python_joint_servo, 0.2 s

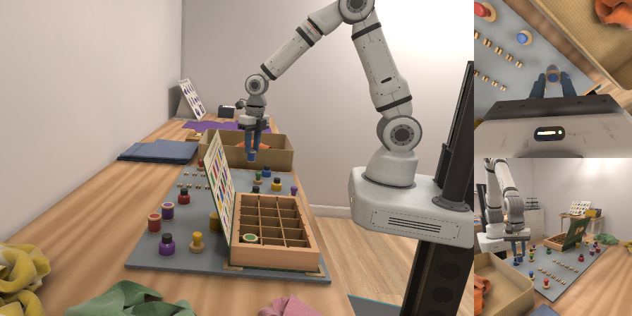R joints -1 22 116 0 42 32, 519 5 103, 0 0 -100, -52 -85 0, 30. Torso joints 452. Camera 286 1101 402, 24 -93 -29, -96 -27 7
arm.servo_j([-0.010, 0.385, 2.031, 0.007, 0.728, 0.552])
arm.gripper.move(0.030)
torso.move(0.452)

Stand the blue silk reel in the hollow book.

arm.servo_j([-0.106, 0.354, 2.048, 0.007, 0.744, 0.646])
arm.gripper.move(0.000)
